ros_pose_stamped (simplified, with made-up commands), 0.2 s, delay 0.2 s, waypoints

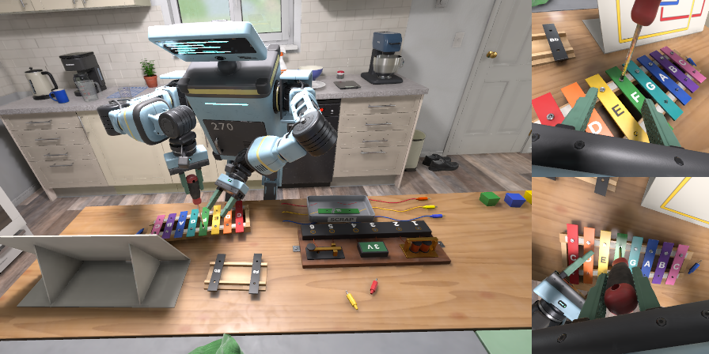R 492 5 202, -2 -1 -100, 66 -75 -1, 32. L 432 32 72, 76 -36 -54, -43 -90 0, 60. Base. Camera 1067 397 637, -81 -23 -53, -25 97 -5
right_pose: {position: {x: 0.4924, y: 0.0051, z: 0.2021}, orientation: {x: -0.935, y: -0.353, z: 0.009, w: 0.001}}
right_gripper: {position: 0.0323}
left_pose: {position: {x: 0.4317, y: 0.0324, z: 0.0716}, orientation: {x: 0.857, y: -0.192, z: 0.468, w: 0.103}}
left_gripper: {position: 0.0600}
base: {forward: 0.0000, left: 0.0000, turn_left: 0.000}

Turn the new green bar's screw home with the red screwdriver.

right_pose: {position: {x: 0.4924, y: 0.0049, z: 0.1991}, orientation: {x: -0.994, y: -0.112, z: 0.011, w: 0.007}}
right_gripper: {position: 0.0004}
left_pose: {position: {x: 0.4316, y: 0.0328, z: 0.0722}, orientation: {x: 0.858, y: -0.190, z: 0.466, w: 0.106}}
base: {forward: 0.0000, left: -0.0004, turn_left: 0.000}
